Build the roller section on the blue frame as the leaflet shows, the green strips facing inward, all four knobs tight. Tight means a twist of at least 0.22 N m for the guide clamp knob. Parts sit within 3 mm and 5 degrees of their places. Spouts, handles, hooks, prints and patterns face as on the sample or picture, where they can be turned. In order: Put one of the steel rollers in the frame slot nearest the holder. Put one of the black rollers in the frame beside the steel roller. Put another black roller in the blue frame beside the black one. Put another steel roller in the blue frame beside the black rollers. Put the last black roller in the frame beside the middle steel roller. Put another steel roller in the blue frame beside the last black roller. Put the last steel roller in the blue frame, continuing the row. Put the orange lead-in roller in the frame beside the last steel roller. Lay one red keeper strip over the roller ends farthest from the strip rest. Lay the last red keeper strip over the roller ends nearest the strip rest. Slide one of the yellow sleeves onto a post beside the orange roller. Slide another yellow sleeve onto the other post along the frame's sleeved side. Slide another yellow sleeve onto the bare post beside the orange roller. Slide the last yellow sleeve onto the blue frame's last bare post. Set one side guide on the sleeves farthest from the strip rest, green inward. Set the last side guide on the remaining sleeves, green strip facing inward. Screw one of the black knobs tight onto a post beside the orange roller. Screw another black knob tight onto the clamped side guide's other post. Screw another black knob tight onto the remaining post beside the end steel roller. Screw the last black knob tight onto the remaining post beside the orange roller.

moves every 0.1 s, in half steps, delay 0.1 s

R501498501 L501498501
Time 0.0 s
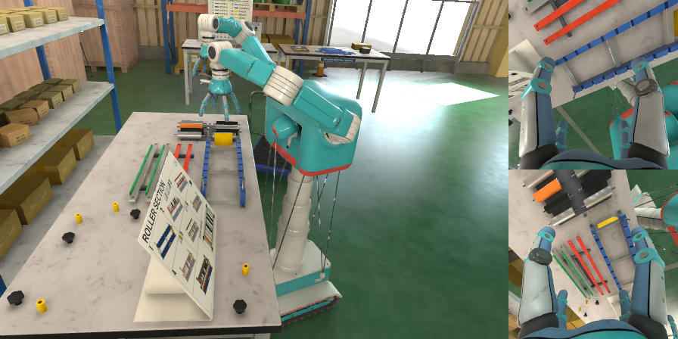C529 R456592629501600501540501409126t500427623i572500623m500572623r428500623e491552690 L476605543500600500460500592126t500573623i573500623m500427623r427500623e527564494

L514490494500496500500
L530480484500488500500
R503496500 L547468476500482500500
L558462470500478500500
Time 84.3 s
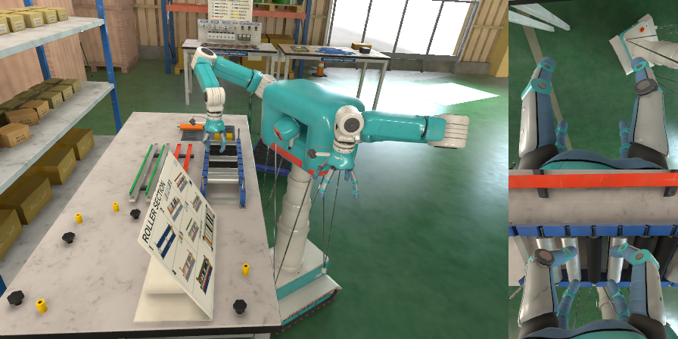C529 R469649563500600500566500575065t500461623i539500623m500539623r461500623e450576628 L572631465500600501428499570126t500573623i573500623m500427623r427500623e644582467

R462498601
R462498601e508500606
R462498603e518500607
R462496601e525502606
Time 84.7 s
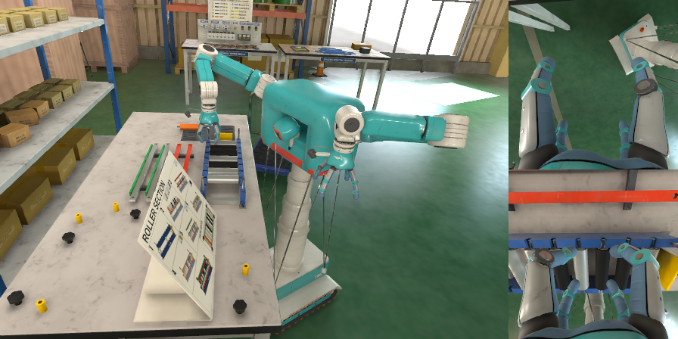C529 R460649585500600500566500575065t500461623i539500623m500539623r461500623e450577651 L572631465500600501428499570126t500573623i573500623m500427623r427500623e644582467

R462496601
R461498602
R462498603
R462498601
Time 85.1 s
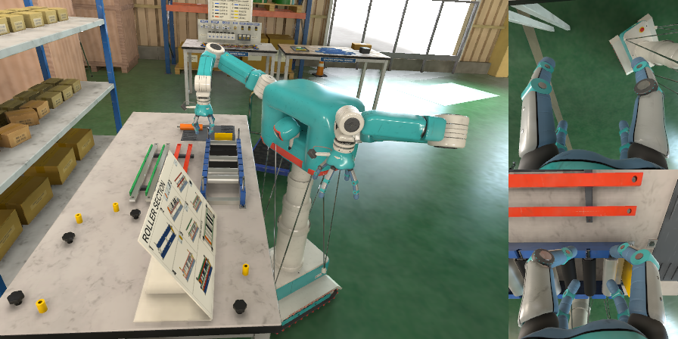C529 R452649607500600500566500575065t500461623i539500623m500539623r461500623e456578674 L572631465500600501428499570126t500573623i573500623m500427623r427500623e644582467

R462498601
R462498601
R462496601
R461496602501502501500
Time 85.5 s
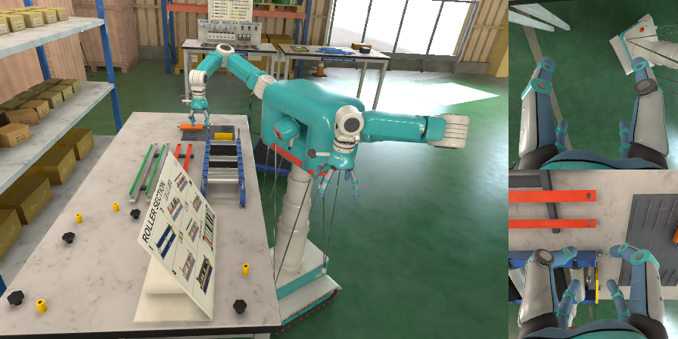C529 R444649628501600500566500575065t500461623i539500623m500539623r461500623e468582693 L572631465500600501428499570126t500573623i573500623m500427623r427500623e644582467

R461498602
R461498602
R462498601
R462498601
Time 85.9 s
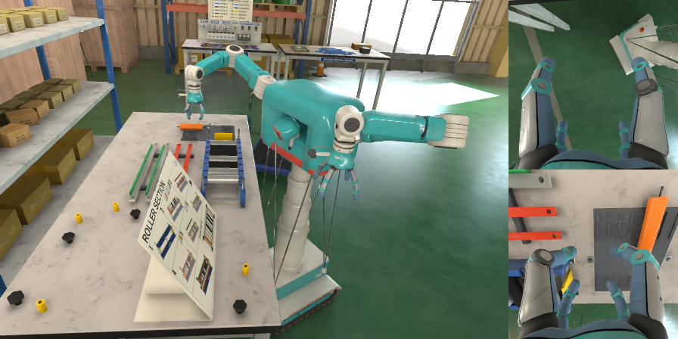C529 R435649650500600500566500575065t500461623i539500623m500539623r461500623e480584704 L572631465500600501428499570126t500573623i573500623m500427623r427500623e644582467

R464500602e535510524
R464508599
R465522592
R472548577
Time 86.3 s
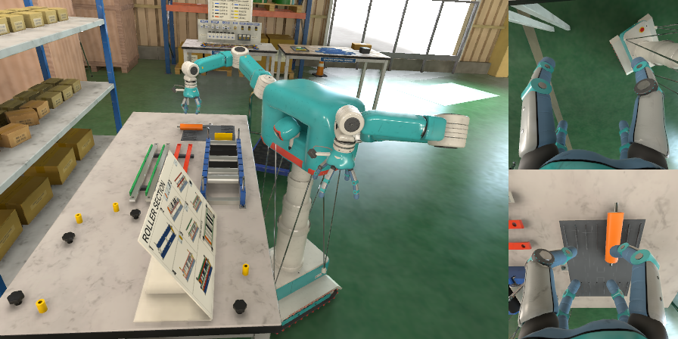C529 R427651671501600500566500575065t500461623i539500623m500539623r461500623e487585709 L572631465500600501428499570126t500573623i573500623m500427623r427500623e644582467

R480566554
R489564528
R496550513
R500526503
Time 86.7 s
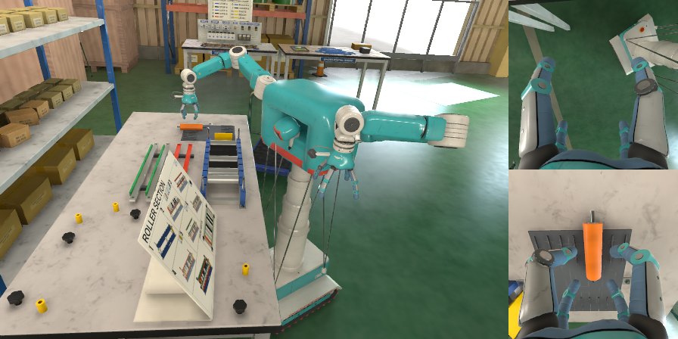C529 R424664681501600500566499575065t500461623i539500623m500539623r461500623e486586708 L572631465500600501428500570126t500573623i573500623m500427623r427500623e644582467

hold
R501498499
hold
R500498500
hold
R503506500
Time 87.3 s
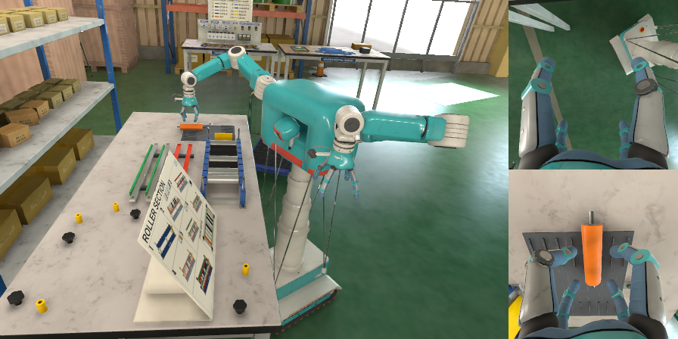C529 R424666681500600500566500575065t500461623i539500623m500539623r461500623e485586707 L572631465500600501428500570126t500573623i573500623m500427623r427500623e644582467

R504522499500498500500
R506534500
R504538499
R503536500
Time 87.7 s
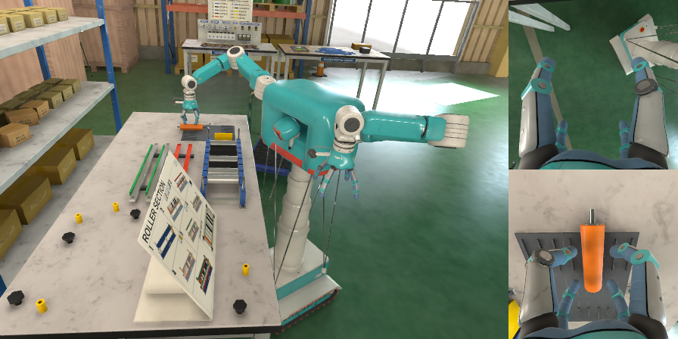C529 R424671681501600500566500575065t500461623i539500623m500539623r461500623e484586707 L572631465500600501428500570126t500573623i573500623m500427623r427500623e644582467

R500532500
R500522500
hold
hold
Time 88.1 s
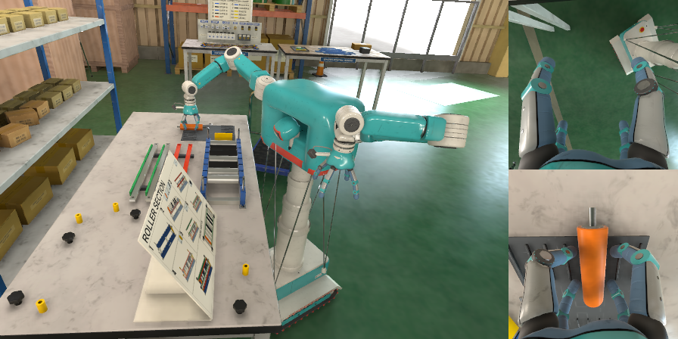C529 R424678681501600500566500575065t500461623i539500623m500539623r461500623e481586705 L572631465500600501428500570126t500573623i573500623m500427623r427500623e644582467

Rt500504500i496500500m500496500r504500500
R500498500t500511500i489500500m500488500r512500500
Rt500511500i489500500
Rt500511500i489500500m500488500r511500500
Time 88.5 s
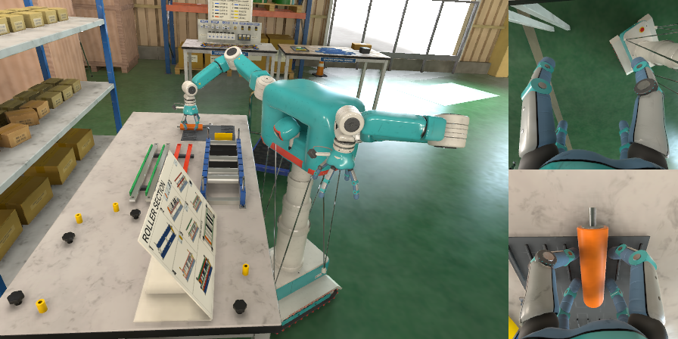C529 R424678681501600500566500575058t500465623i536500623m500536623r464500623e481586705 L572631465500600501428500570126t500573623i573500623m500427623r427500623e644582467

R501498501t500502499i498500499m500496499r503500499
Rt500506497i491500497m500489496r510500496
Rt500511495i484500494m500482493r517500493
Rt500513495i483500494m500481493r518500493
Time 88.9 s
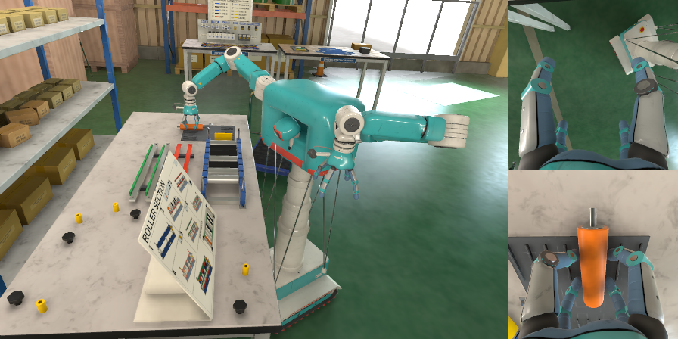C529 R424678681501600500566500575051t500468623i532500623m500532623r469500623e481586705 L572631465500600501428500570126t500573623i573500623m500427623r427500623e644582467

Rt500512496m500482494r517500494
hold
hold
R501468501
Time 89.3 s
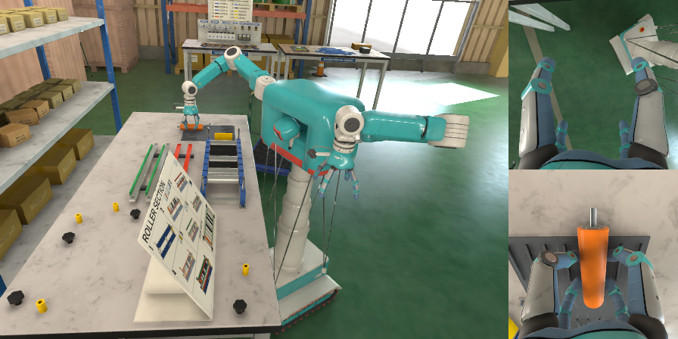C529 R425678681501600500566500575049t500469622i531500622m500532623r469500623e481586705 L572631465500600501428500570126t500573623i573500623m500427623r427500623e644582467

R501438501
R501410499e538498521
R503394497
R506390486
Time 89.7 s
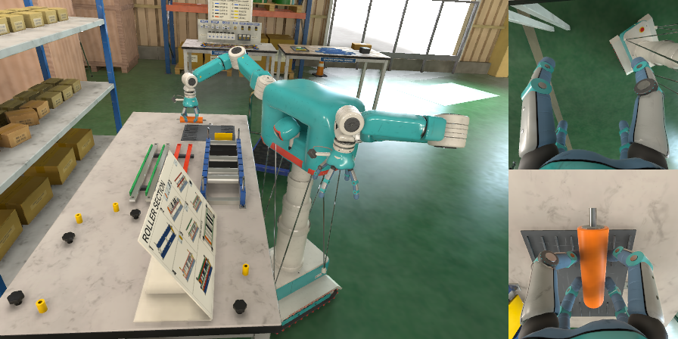C529 R425667681500600500566500575049t500469622i531500622m500532623r469500623e486586708 L572631465500600501428500570126t500573623i573500623m500427623r427500623e644582467

R511400469
R521424439
R529450416
R535476402
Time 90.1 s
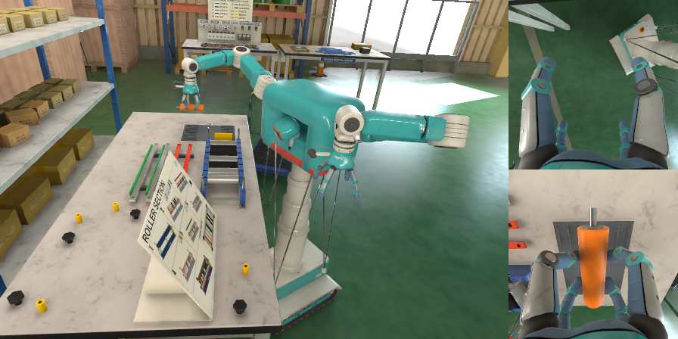C529 R428646672500600500566500575049t500469622i531500622m500532623r469500623e489585709 L572631465500600500428500570126t500573623i573500623m500427623r427500623e644582467

R536492395
R538498394
R536498395
R538496397
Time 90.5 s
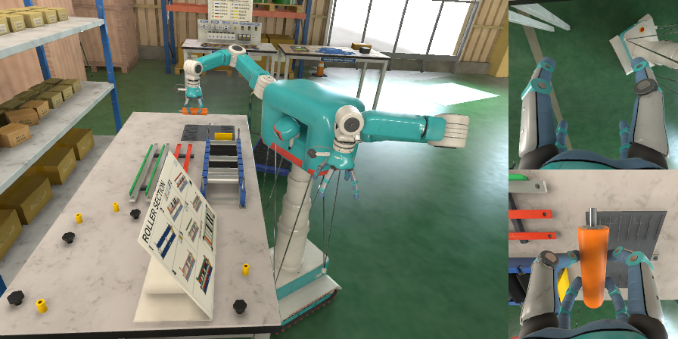C529 R435644650500600501566499575049t500469622i531500622m500532623r469500623e483584705 L572631465500600500428500570126t500573623i573500623m500427623r427500623e644582467

R538496397
R538496397
R536498395e442482437
R538498394e442478425
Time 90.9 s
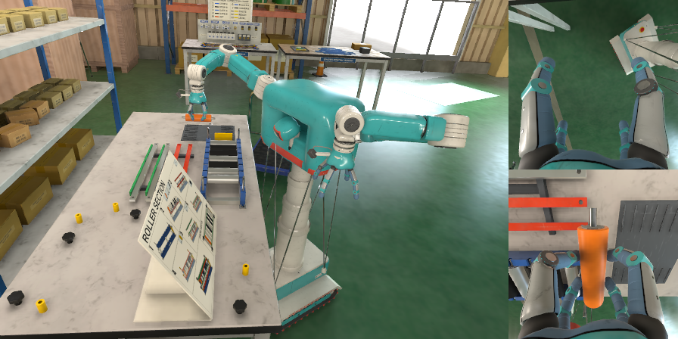C529 R443644627500600501566500575049t500469622i531500622m500532623r469500623e471582696 L572631465500600500428500570126t500573623i573500623m500427623r427500623e644582467

R538496397e444480420
R539498398e447484411
R538496397e453484405
R538496397e458486400
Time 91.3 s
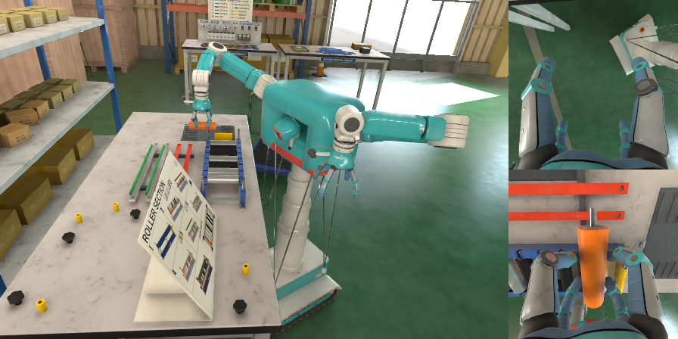C529 R451644605500600501566499575049t500469622i531500622m500532623r469500623e459578678 L572631465500600500428500570126t500573623i573500623m500427623r427500623e644582467

R538496394e466488396
R538496397e474490393
R538496397e482492390
R538496397e491494390
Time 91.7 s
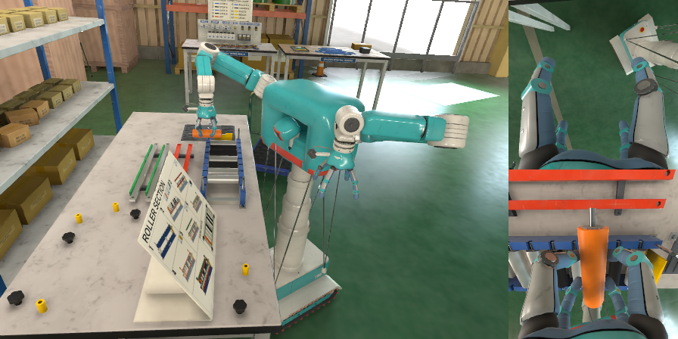C529 R459644583500600501566499575049t500469622i531500622m500532623r469500623e451575655 L572631465500600500428500570126t500573623i573500623m500427623r427500623e644582467

R539498398e498498394
R539496398e507500394
R538496397e514502395
R538496397e521506397
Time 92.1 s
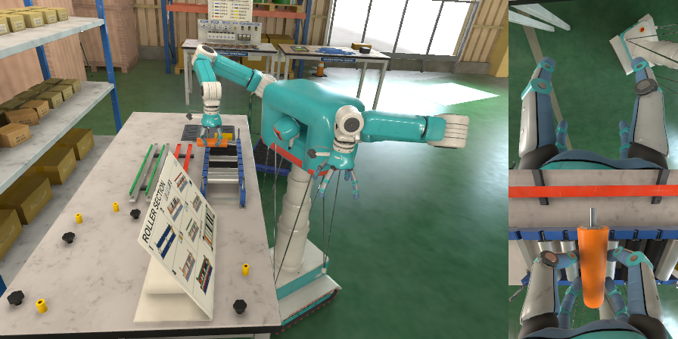C529 R467644560500600501566499575049t500469622i531500622m500532623r469500623e451574631 L572631465500600500428500570126t500573623i573500623m500427623r427500623e644582467

R538496399e528512398
R538496399e535512402
R538498397e542516404
R538506399497498500500e548520406
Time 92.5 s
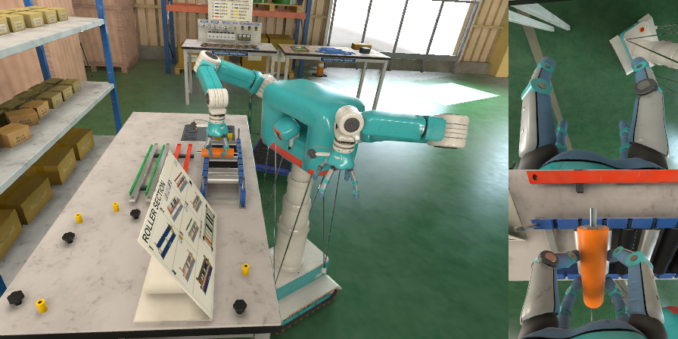C529 R475644538500600501566499575049t500469622i531500622m500532623r469500623e457576609 L572631465500600500428500570126t500573623i573500623m500427623r427500623e644582467

R535520408
R522548438
R511574469
R503574492
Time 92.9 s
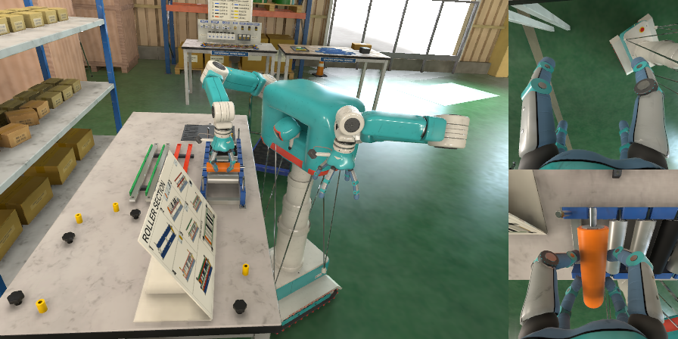C529 R481652521500600500565500576049t500469622i531500622m500532623r469500623e466583591 L572631465500600501428499570126t500573623i573500623m500427623r427500623e644582467

R500554500
R501526501
hold
hold
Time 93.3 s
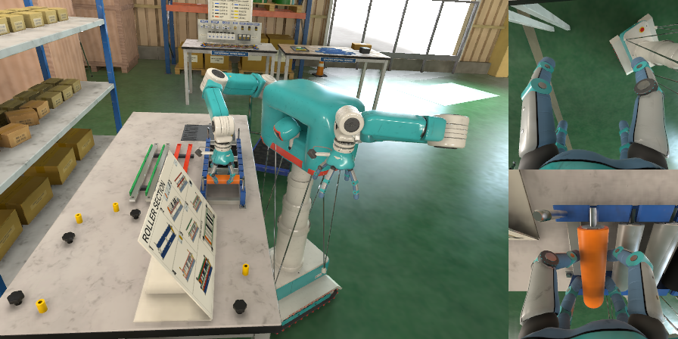C529 R481663520500600500565500576049t500469622i531500622m500532623r469500623e466590588 L572631465500600501428500570126t500573623i573500623m500427623r427500623e644582467

hold
R499506501
R499518501500502500500
R500524503
R501522501
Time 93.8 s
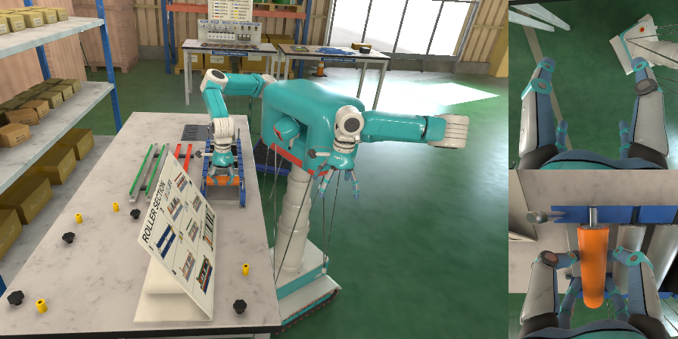C529 R481665520500600500565500576049t500469622i531500622m500532623r469500623e466591588 L572631465500600501428500570126t500573623i573500623m500427623r427500623e644582467

R501520501
R500518500
R501510501
R501502501
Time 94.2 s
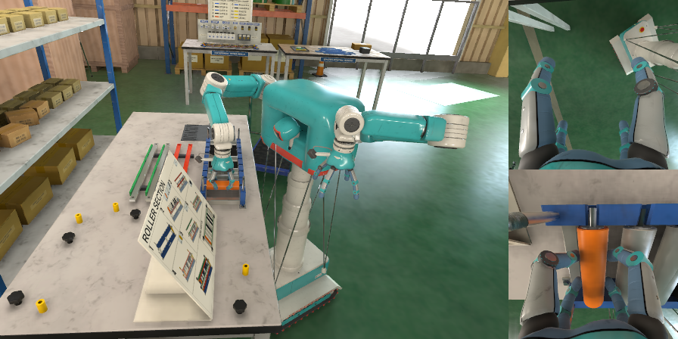C529 R481670520500600500566500575049t500469622i531500622m500532623r469500623e466594588 L572631465500600501428500570126t500573623i573500623m500427623r427500623e644582467

hold
hold
R501498501t500506499i492500498m500491497r508500498
Rt500500501i499500500m500499500r501500500
Rt500499500i501500500m500501500r499500500
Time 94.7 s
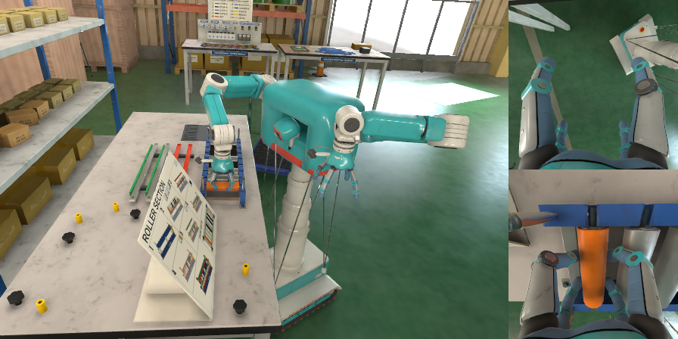C529 R481670520500600500566500575050t500468623i532500622m500532623r469500623e466594588 L572631465500600501428500570126t500573623i573500623m500427623r427500623e644582467

Rt500498500i503500500m500503500r498500500
Rt500497499i503500500m500503500r497500500
hold
Ri502500500m500502500r498500500
Ri501500500m500501500
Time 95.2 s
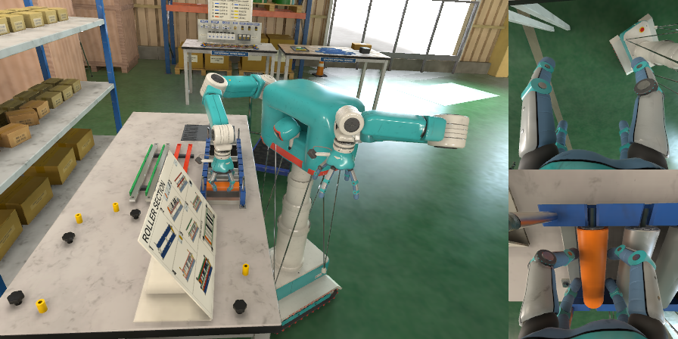C529 R481670521500600500566500575057t500465622i535500623m500535623r465500623e466594588 L572631465500600501428500570126t500573623i573500623m500427623r427500623e644582467

hold
hold
hold
R501470501
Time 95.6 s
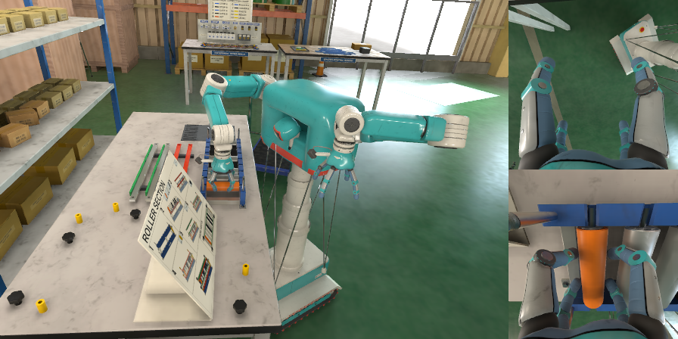C529 R481670521500600500566500575058t500464622i535500623m500536623r465500623e466594588 L572631465500600501428500570126t500573623i573500623m500427623r427500623e644582467

R501440501
R500418500m500501500r499500500
R501412501t500499500i501500500
R501422501t500499501
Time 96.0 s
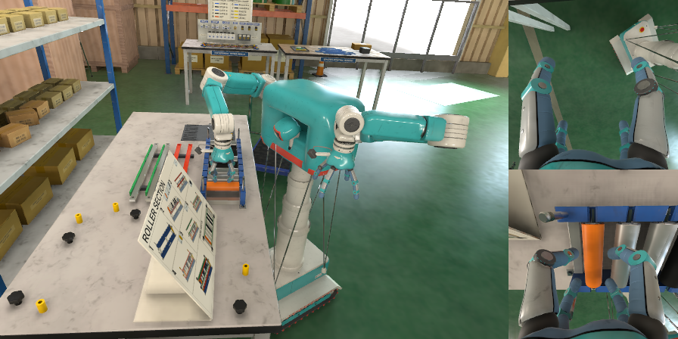C529 R481658520500600500566500575059t500464622i536500623m500536623r464500623e466589589 L572631465500600501428500570126t500573623i573500623m500427623r427500623e644582467

R501442501r499500500
R501468501i501500501r499500500
hold
hold
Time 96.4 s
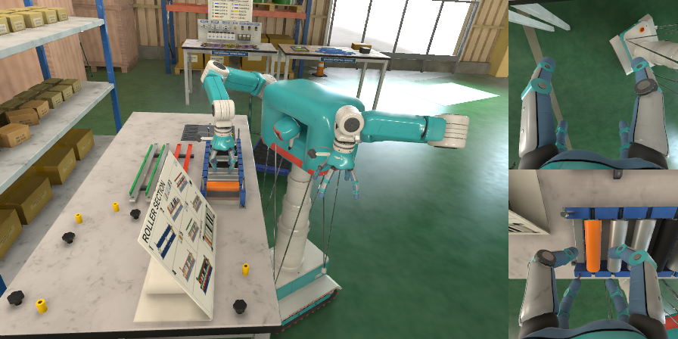C529 R481648521500600500566500575060t500463623i537500623m500537623r464500623e467582591 L572631465500600501428500570126t500573623i573500623m500427623r427500623e644582467

hold
hold
hold
R503500500
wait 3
Rt500498501i503500500m500502501r496500501
Rt500489503i514500501m500511503r484500502
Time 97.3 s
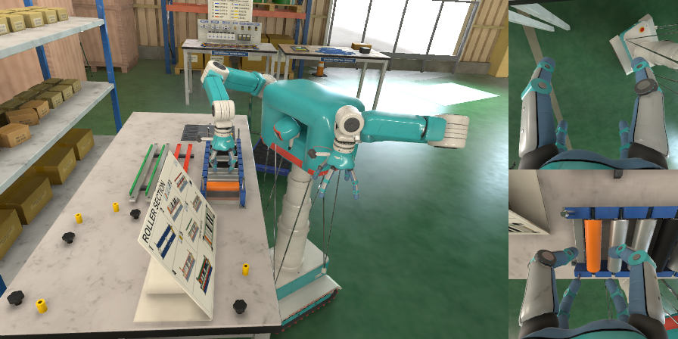C529 R481648521500600500566500575060t500463623i537500623m500537623r463500623e467582590 L572631465500600501428500570126t500573623i573500623m500427623r427500623e644582467

Rt500479503i536500498m500523503r466500500
Rt500470500i550500490m500530500r454500492
Rt500477498i545500485m500526497r460500487
Rt500483496i528500485r472500485
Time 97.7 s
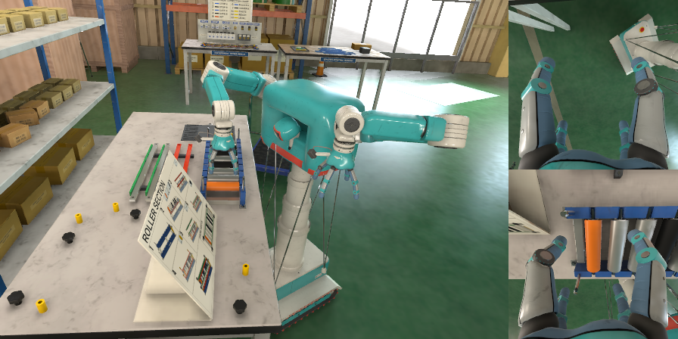C529 R481648521500600500566500575110t500438626i577500621m500561626r425500622e467582590 L572631465500600501428500570126t500573623i573500623m500427623r427500623e644582467

Rr486500490
Rt500496499i504500497r491500493
Rt500499500i503500497
R497492503500496500500t500511500i503500497m500492500
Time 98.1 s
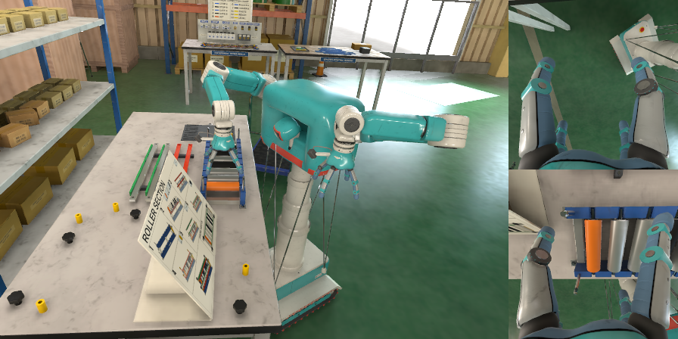C529 R481648521500600500566500575126t500427623i594500611m500572623r405500610e467582590 L572631465500600501428500570126t500573623i573500623m500427623r427500623e644582467

R493482510500490500500t500513500m500488500
R487480516500482500500m500489500
R482488521500472500500t500508499m500490499
R478496526500466500500t500507500m500489500
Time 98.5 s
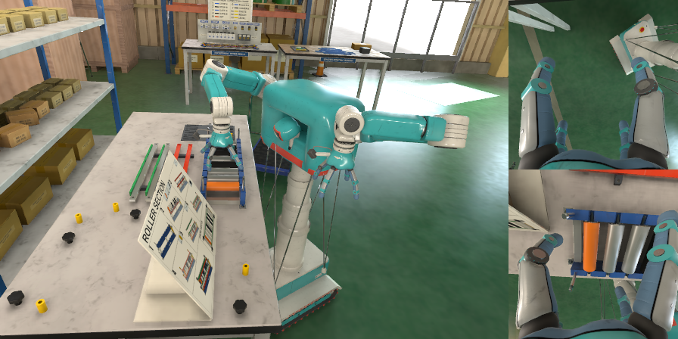C529 R479646523500600500558500582108t500439623i596500609m500560624r404500609e465581592 L572631465500600501428500570126t500573623i573500623m500427623r427500623e644582467

R473496527500464500500t500506500m500489500
R476496527500464500500t500506500m500488500
R476496527501464501500t500506500m500489500
R476498527501466501500t500507500m500488500
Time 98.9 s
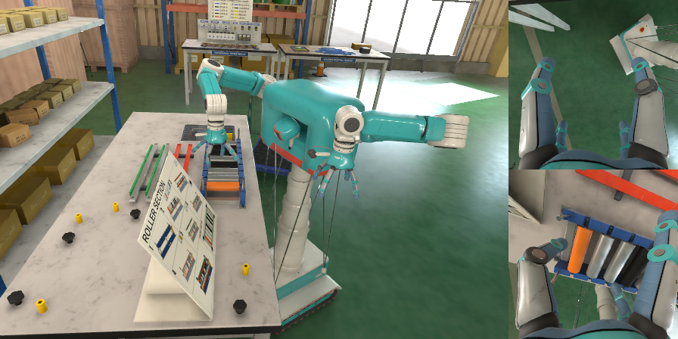C529 R474646528500600500537500593090t500446623i596500608m500549623r404500609e461582598 L572631465500600501428500570126t500573623i573500623m500427623r427500623e644582467

R476498527500466500500t500508500m500488500
R475496528500464500500t500508500m500488500
R475496528500464500500t500508500m500488500
R476496527500464500500t500511500m500489500
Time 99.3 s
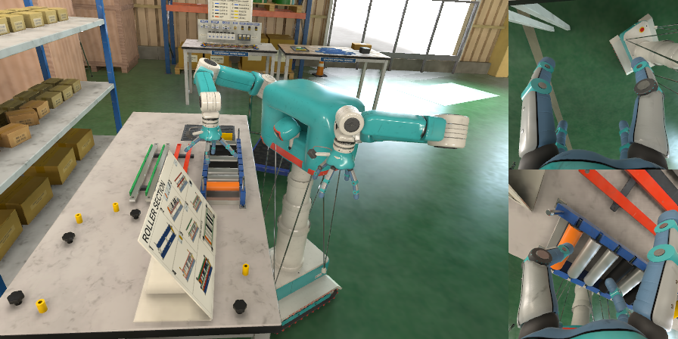C529 R468645534500600500509500600065t500456623i596500608m500534623r404500609e457583604 L572631465500600501428499570126t500573623i573500623m500427623r427500623e644582467

R475496526500464500500t500512500m500494500
R475496526500466500500t500512500m500496500
R476498527500466500500t500502500m500496499
R476496527500464500500t500504499i498500502m500490497r502500502
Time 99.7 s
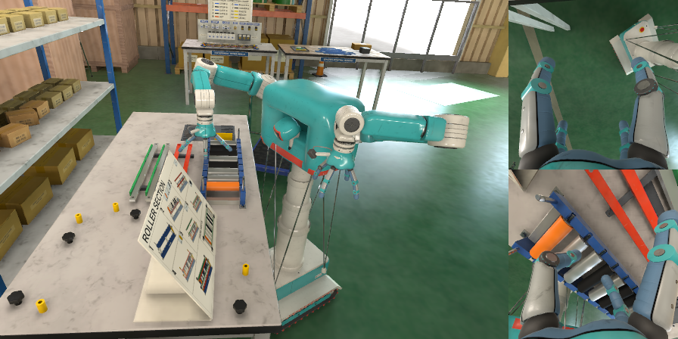C529 R462645539500600500483500598043t500470623i596500608m500526623r404500609e453584610 L572631465500600501428499570126t500573623i573500623m500427623r427500623e644582467

R475496528500464500500t500503500i501500500m500499500r500500499
R475496528500464500500t500507498i499500501m500494498r501500501e490498527
R476498527500466500500t500502500i500500499m500504501r500500499
R476496527499466501500t500502501r498500498
